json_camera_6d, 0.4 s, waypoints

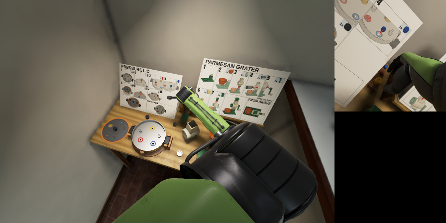R 115 -65 849, 11 53 84, 21 -84 50, 39, tips 15 19 124, 24 74 125, 6 74 125, -10 41 66. Base. Head -37 54. Camera 766, 0 -58 -81
{"arm": {"position": [0.115, -0.065, 0.849], "rotation": [-0.970, -0.122, 0.208, 0.214, -0.836, 0.505], "gripper": 0.039, "thumb": [0.015, 0.019, 0.124], "index": [0.024, 0.074, 0.125], "middle": [0.006, 0.074, 0.125], "ring": [-0.010, 0.041, 0.066]}, "base": [0.000, 0.000, 0.000], "head": [-0.650, 0.950]}

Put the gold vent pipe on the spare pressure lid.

{"arm": {"position": [0.113, -0.053, 0.887], "rotation": [-0.964, -0.152, 0.216, 0.249, -0.799, 0.548], "gripper": 0.040, "thumb": [0.015, 0.019, 0.124], "index": [0.024, 0.074, 0.125], "middle": [0.006, 0.074, 0.125], "ring": [-0.010, 0.041, 0.065]}, "base": [0.000, 0.000, 0.000], "head": [-0.650, 0.949]}
